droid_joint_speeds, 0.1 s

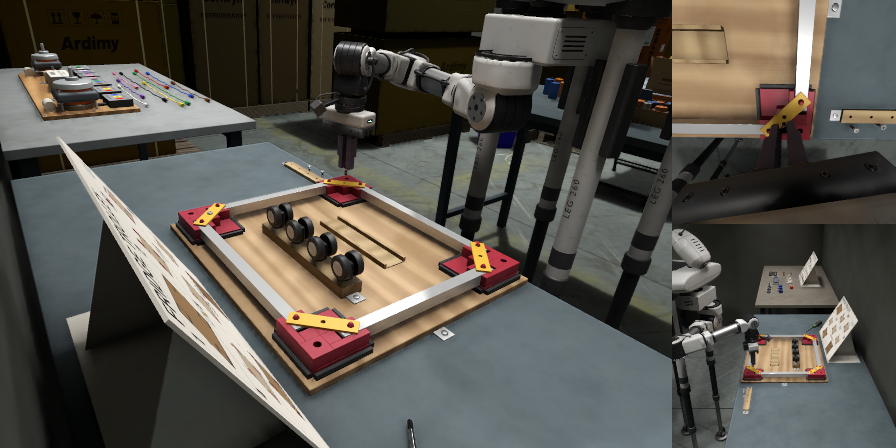R joints 92 91 -76 138 -78 98 -162, 528 -125 80, 0 0 -100, 48 -88 0, 10. Torso joints 558. Base. Camera 917 778 420, -34 -83 -45, -93 36 5

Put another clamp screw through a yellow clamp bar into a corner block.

[0.00, -0.02, -0.06, 0.00, -0.06, -0.02, -0.01, 1.00, -0.001, 0.000, 0.000, 0.00]
